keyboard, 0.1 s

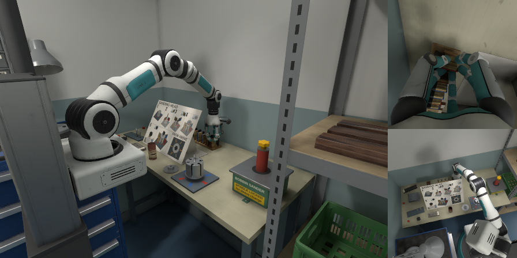R 104 455 1141, 0 100 0, -100 0 -3, 24, tips 0 -20 147, 20 -6 147, 12 16 147, -11 15 147, -21 -5 147. Base. Camera 526, -1 33 95, 100 2 0

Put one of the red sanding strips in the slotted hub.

> x6 index -2 0 0 ring 1 -1 0
